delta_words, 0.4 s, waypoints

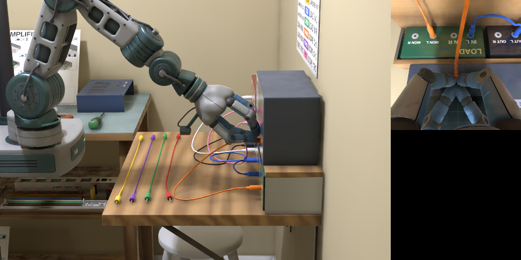R 132 455 1491, 79 61 -4, 47 -57 68, 3, tips 0 -13 155, 15 0 155, 0 9 153, -8 0 153. Base. Camera 604, 0 29 96, 100 2 0

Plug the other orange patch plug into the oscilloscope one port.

R right 13 up 2 away 1 tipright 2 close 3t500521486i467500475m500473479r527500478 B500500500
